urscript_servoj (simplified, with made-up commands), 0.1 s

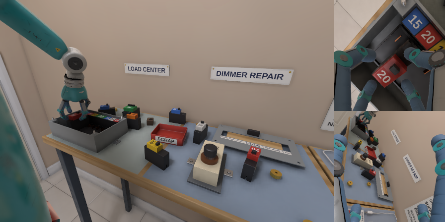R joints 19 54 -3 106 136 -70 25, 402 -236 1166, 3 100 -7, 100 -3 5, 126, tips 0 -73 123, 72 0 123, 0 72 123, -72 0 123. L joints 78 110 -124 98 -95 51 27, 222 705 925, -12 28 -95, 93 38 -1, 55, tips 0 34 123, 31 0 122, 0 -35 123, -33 0 123. Torso joints 519. Base. Head 48 22. Camera 138 69 1151, 62 69 -37, 74 -67 0
right: servoj([0.3348, 0.9439, -0.0467, 1.8585, 2.3773, -1.2202, 0.4403])
right: rq_move(0)
right: set_thumb([0.000, -0.073, 0.123])
right: set_index([0.072, 0.000, 0.123])
right: set_middle([0.000, 0.072, 0.123])
right: set_ring([-0.072, 0.000, 0.123])
left: servoj([1.3652, 1.9254, -2.1638, 1.7081, -1.6531, 0.8876, 0.4723])
left: rq_move(143)
left: set_thumb([0.000, 0.034, 0.123])
left: set_index([0.031, 0.000, 0.122])
left: set_middle([0.000, -0.035, 0.123])
left: set_ring([-0.033, 0.000, 0.123])
set_torso([0.519])
set_base([0.000, 0.000, 0.0000])
set_head([0.8391, 0.3822])

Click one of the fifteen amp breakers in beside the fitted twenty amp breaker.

left: servoj([1.3711, 1.9343, -2.1555, 1.7118, -1.6521, 0.9025, 0.4660])
left: rq_move(140)
left: set_index([0.035, 0.000, 0.123])
left: set_ring([-0.034, 0.000, 0.123])
set_base([0.000, 0.000, 0.0001])
